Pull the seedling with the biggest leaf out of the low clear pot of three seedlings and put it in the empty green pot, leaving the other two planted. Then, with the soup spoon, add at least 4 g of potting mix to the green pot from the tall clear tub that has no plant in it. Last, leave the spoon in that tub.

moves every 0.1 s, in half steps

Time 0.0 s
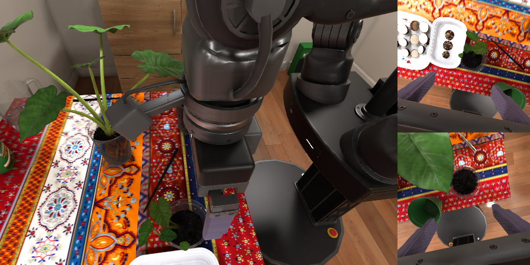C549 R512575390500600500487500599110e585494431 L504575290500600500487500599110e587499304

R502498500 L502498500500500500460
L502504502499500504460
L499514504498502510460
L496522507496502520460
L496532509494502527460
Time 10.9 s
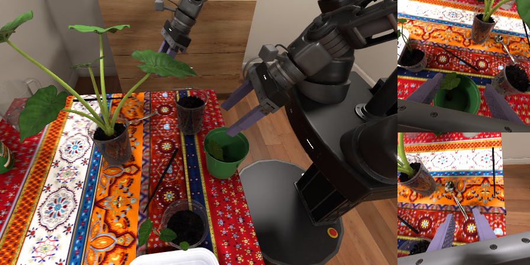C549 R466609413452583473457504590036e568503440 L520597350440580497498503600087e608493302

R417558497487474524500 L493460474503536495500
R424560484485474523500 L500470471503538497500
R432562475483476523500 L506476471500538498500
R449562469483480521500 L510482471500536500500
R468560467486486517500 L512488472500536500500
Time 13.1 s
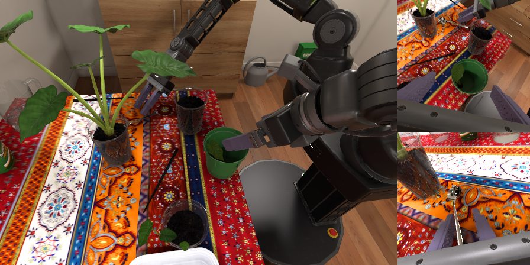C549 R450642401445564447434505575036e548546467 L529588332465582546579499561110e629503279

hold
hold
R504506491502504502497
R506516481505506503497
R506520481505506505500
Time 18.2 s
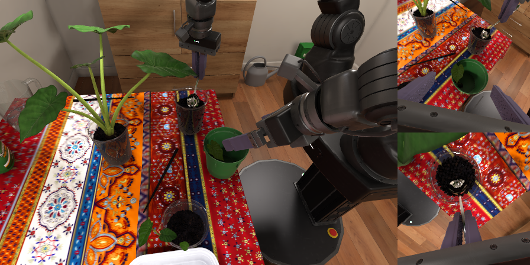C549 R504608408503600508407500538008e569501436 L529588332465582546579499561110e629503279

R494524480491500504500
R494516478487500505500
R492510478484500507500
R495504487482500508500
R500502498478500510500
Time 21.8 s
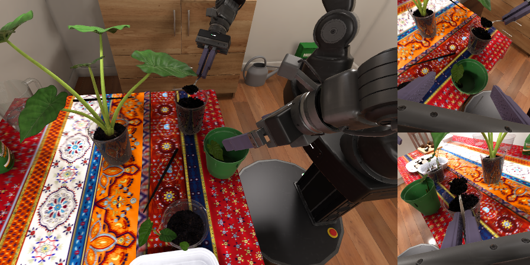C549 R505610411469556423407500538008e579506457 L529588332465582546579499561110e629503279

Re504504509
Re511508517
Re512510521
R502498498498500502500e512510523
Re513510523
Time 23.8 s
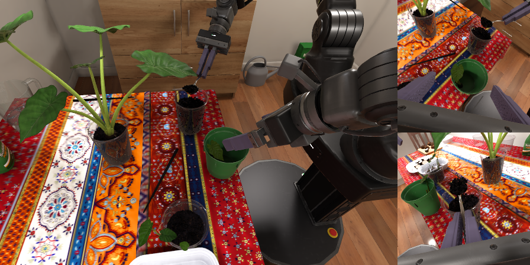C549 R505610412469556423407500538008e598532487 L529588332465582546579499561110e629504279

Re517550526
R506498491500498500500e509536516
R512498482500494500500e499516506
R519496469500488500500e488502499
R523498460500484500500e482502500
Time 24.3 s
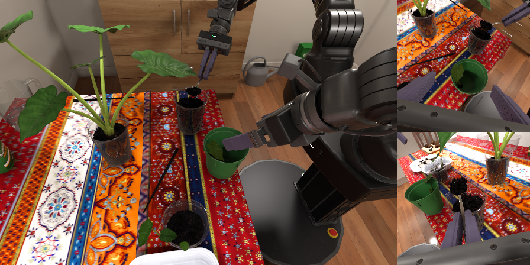C549 R507609408472556422406500533008e599539490 L529588332465582546579500561110e629503279

R526498454500482500500
R526498452498482500500
R527498450498482500500
R527498450500482502500
R526496452500482502500
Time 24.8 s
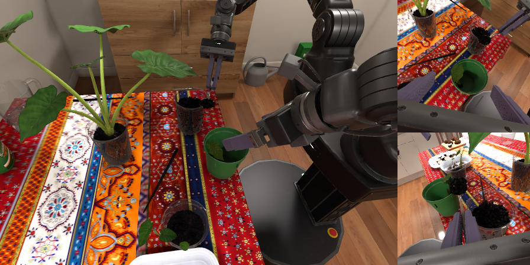C549 R514609395486555418401500517008e592540490 L529588332465582546579500561110e629503279

R527496450498482500500
R527498449498482500500
R527498449500482500500
R527498450500482500500
R525498450500482502500
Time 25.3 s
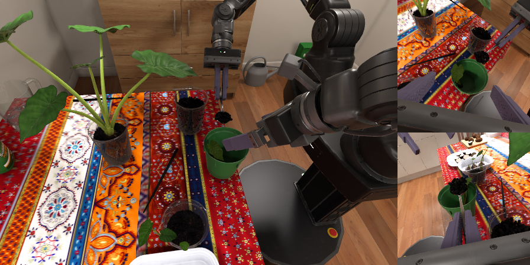C549 R521609381501555416400500499008e582542488 L529588332465582546579500561110e629503279

R520496455503482505500
R512494464508482512500
R502492480512484519500
R493490492515486524500
R491488496517486528500
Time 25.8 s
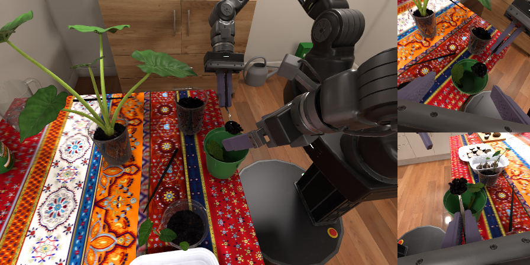C549 R523608373506563422402488483008e575536483 L529588332465582546579500561110e629503279

R491488496517486528500
R493488494517486528500
R495488493517486528500
R495488493519486528500
R495488493519486528500
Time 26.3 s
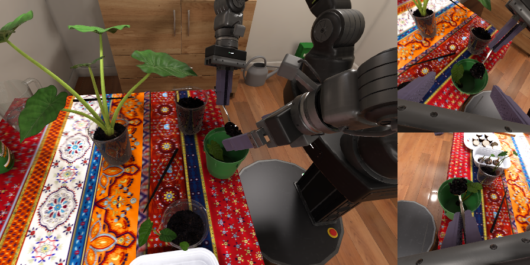C549 R520605372497575434412467466008e575524476 L529588332465582546579499561110e629503279

R498486491516486530500
R500488492514484530500
R498490491510482529500
R496494491504480529500
R495496495498480528500
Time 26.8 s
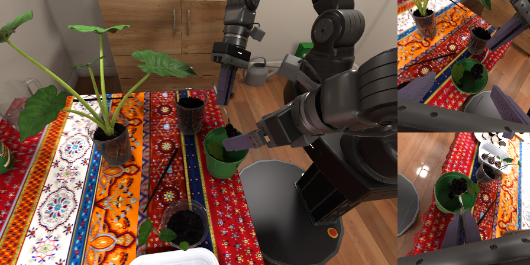C549 R519603369485580442431450448008e578516470 L529588331465582546579499561110e629503279

R495496495496478528500
R495496497496476528500
R497498495496476528500
R497496495494478529500
R497496493494478527500
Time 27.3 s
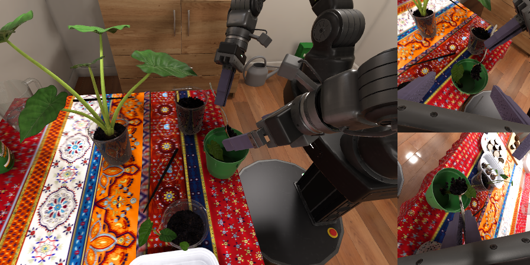C549 R517602368478573435460432438008e579523476 L529588332465582546579499561110e629503279

R499496494496478528500
R499496494496478528500
R499496494496478528500
R499496494496476528500
R501494494496476528500
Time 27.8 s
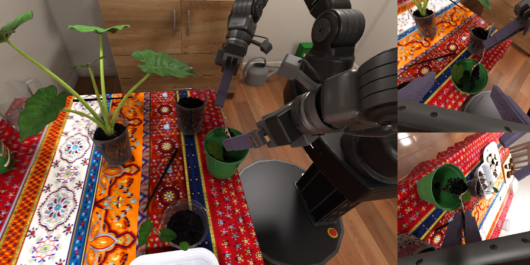C549 R517601366475564427493424436008e579533483 L529588332465582546579499561110e629503279

R501494494494478527500
R503494495494478527500
R503494495496476528500e499572524
R505496495496478528500
R505496495497480526500
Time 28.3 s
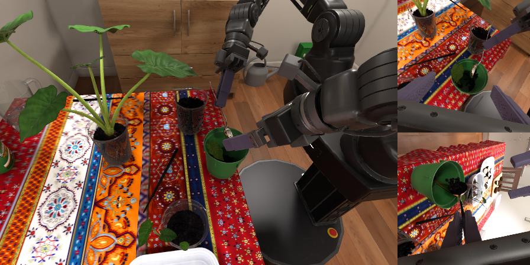C549 R517600365476554419527424441008e579551490 L529588332465582546579499561110e629503279

R505496495497482522500
R503496495498484518500
R505498497497488514500
R504498499498492510500
hold
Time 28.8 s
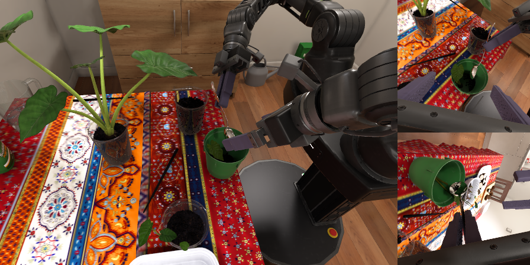C549 R518600364479549415547429447008e579562491 L529588332465582546579499561110e629503279

hold
hold
hold
R500492500503506497500
R499486504506512491500
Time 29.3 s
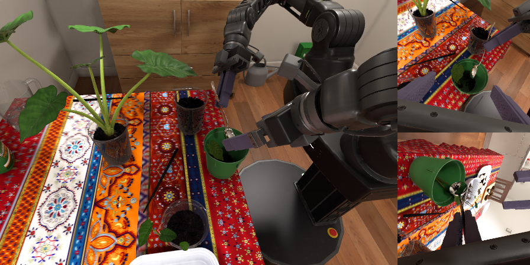C549 R518599364478550416545429446008e579560491 L529588332465582546579500561110e629503279

R501482506509518486500
R502478509510524482500
R503476507512526480500
R501474506512528480500
R498476508512528480500
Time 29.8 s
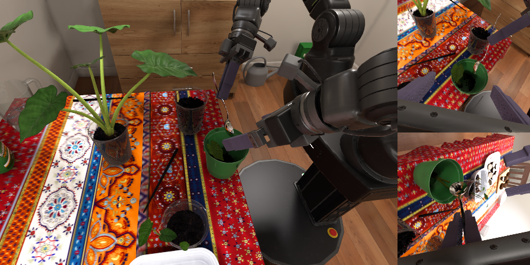C549 R518593366470562428519430431008e583534485 L529588332465582546579499561110e629503279

R500478510512528480500
R496482518510528480500
R495488523506528481500
R492494529504530482500
R491498533504532482500
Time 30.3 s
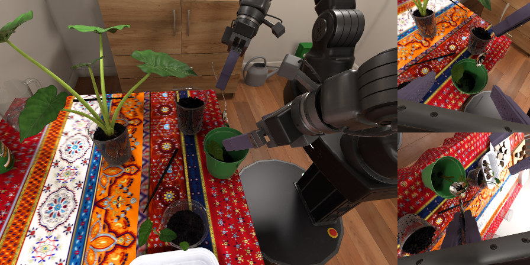C549 R516590371465574442486435425008e589519476 L529588332465582546579499561110e629503279

R491498531504532482500
R491498531504532482500
R493498531502532482500
R493498531502530482500
R493498531504530480500
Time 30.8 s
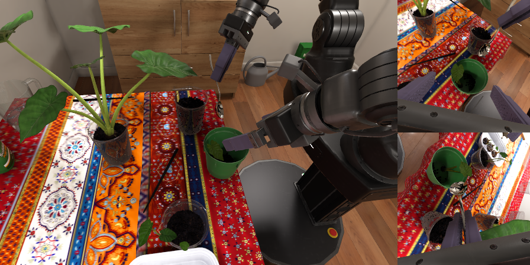C549 R514589380463581455454442433008e594512471 L529588332465582546579499561110e629503279

R494496529504532480500
R494496529504532482500
R494496529504530482500
R494496527504530482500
R495496525504532482500
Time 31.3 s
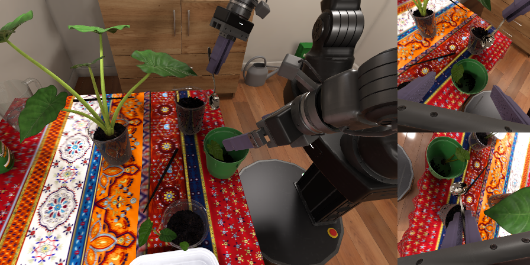C549 R512589388467589469427455449008e594507465 L529588332465582546579500561110e629503279

R494496527502532482500
R495498532501532484500e502482472
R495500534501532484500
R493502535499532485500
R492502537497534485500
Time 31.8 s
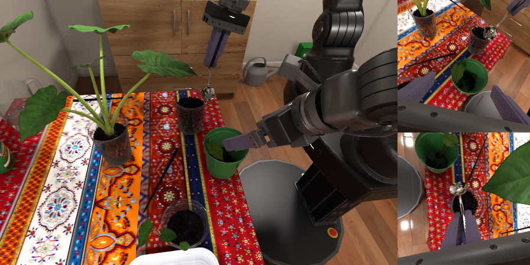C549 R510589396474594479408469475008e594502458 L529588332465582546579499561110e629503279

R494502538497534485500
R494502536499534487500
R493504535499534487500
R493502533497532485500
R493502531499532485500
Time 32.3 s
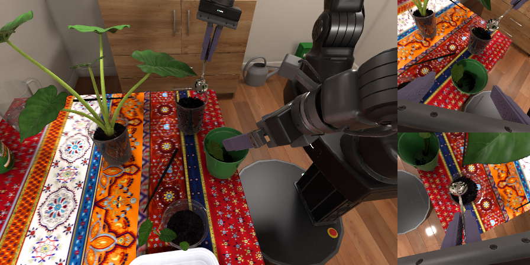C549 R507590406481597484402482507008e593499453 L529588332465582546579500561110e629503279

R491502531499534485500
R492504527499532485500
R495516515503528484500e478470383
R495534503510524482500e457482366
R493548492514516483500
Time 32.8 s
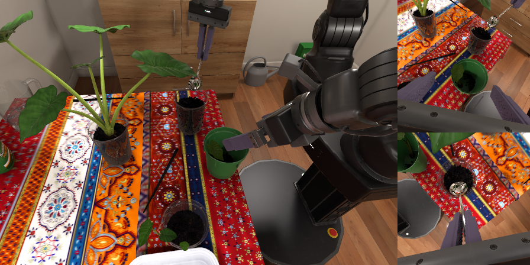C549 R505594412493599491406496534008e587493427 L529588332465582546579500561110e629503279

R495552487513510488500
R495550485511504494500e460516418
R497544487509500496500e469518424
R497538487e474516448
R497534487502500500500e480516461
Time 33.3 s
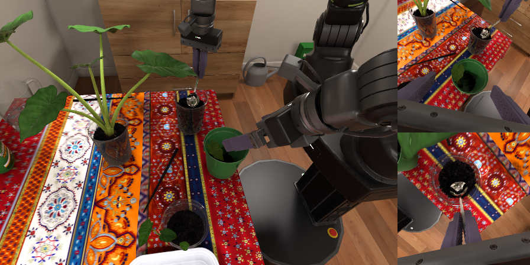C549 R503607408500600501407500538008e576497405 L529588331465582546579500561110e629503279

R497532487502500500500e482516461
R496528489e484514470
R499516494
hold
R502500500500500500500
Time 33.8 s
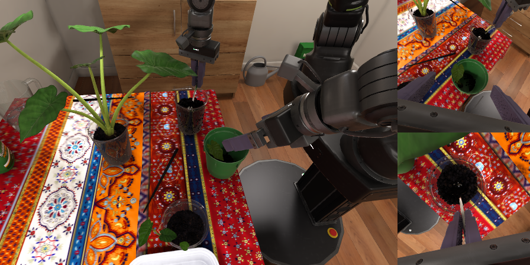C549 R503613405500600501407500538008e573500399 L529588331465582546579499561110e629503279

hold
hold
hold
hold
R502498500500500500522
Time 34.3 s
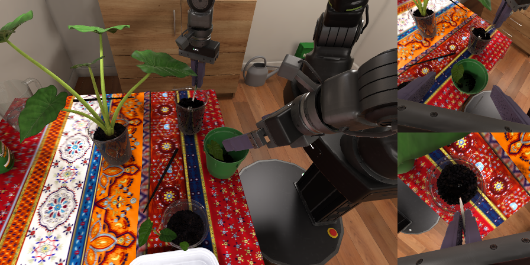C549 R502614405500600502407500538008e573500399 L529588331465582546579499561110e629503279

hold
hold
hold
hold
hold
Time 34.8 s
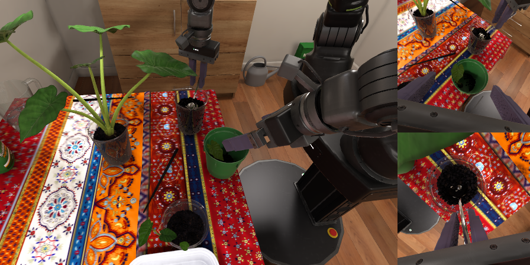C549 R502613405501600502407500538025e573500399 L529588331465582546579499561110e629503279

hold
hold
R502494502
R502480502
R502462500
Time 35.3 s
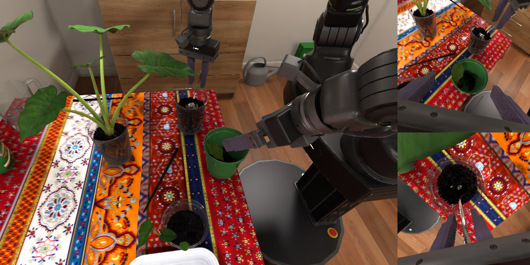C549 R502612405501600502407500538030e574499399 L529588331465582546579499561110e629503279

R503448503
R505440505498500500530
R510440519493500503500
R519444537489500504500
R527450555482500506500
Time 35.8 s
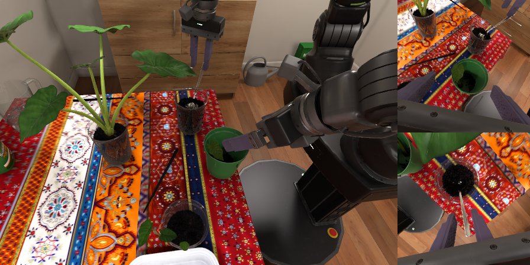C549 R504596409498600497407500538030e583494409 L529588331465582546579499561110e629503279

R533458566480500508500
R535466565480500508500e556492585
R533470558480500506500e546496532
R525472544485500505500e533496507
R520478533489500504500e522498505
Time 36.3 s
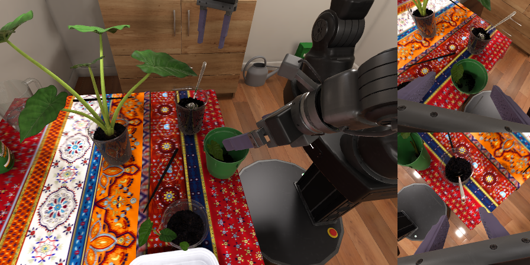C549 R512587425491597478407500538060e596491426 L529588332465582546579499561110e629503279

R512488519
R504496509
R502498502500500500500
hold
hold
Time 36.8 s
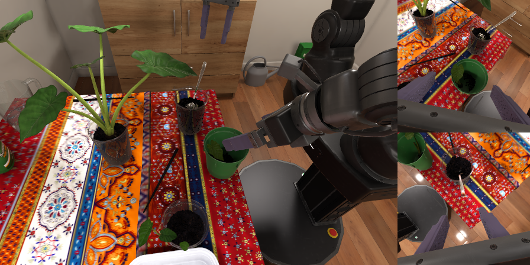C549 R514586427490597476407500538060e598491426 L529588332465582546579499561110e629503279

hold
hold
hold
hold
hold
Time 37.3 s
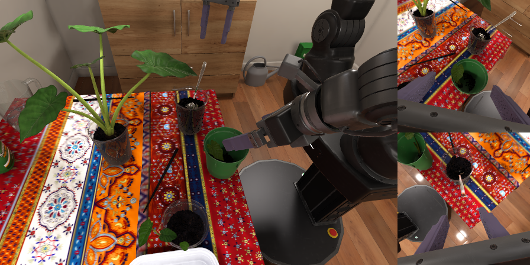C549 R514586427490597476407500538060e598491426 L529588332465582546579499561110e629503279

hold
hold
hold
hold
hold
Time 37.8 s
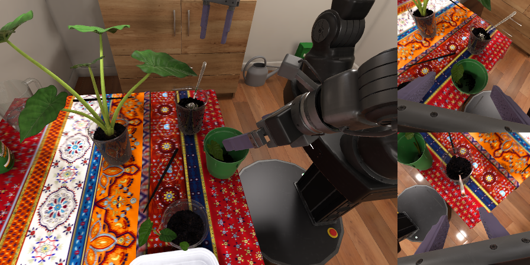C549 R514586427490597476407500538060e598491426 L529588332465582546579499561110e629503279

done
